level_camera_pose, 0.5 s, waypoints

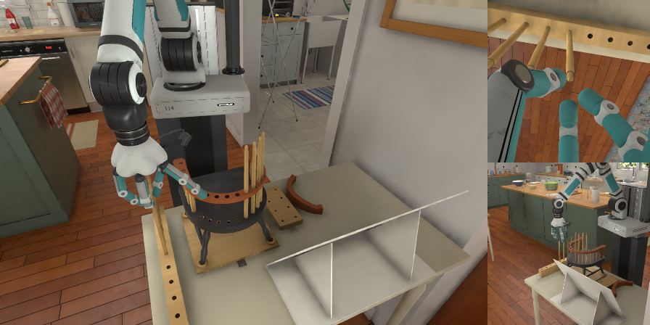R -207 400 437, 0 100 0, -38 0 -92, 19, tips 0 -17 146, 113 -36 129, 10 14 146, -11 14 146, -111 -36 131. Base. Camera 662, 0 58 82, 100 0 0
R448600359500600500462500408019t500500500i500500500m500500500r500500500l500500500 B500500500

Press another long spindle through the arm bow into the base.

R449606359500600500462500407019r500500499l498499498
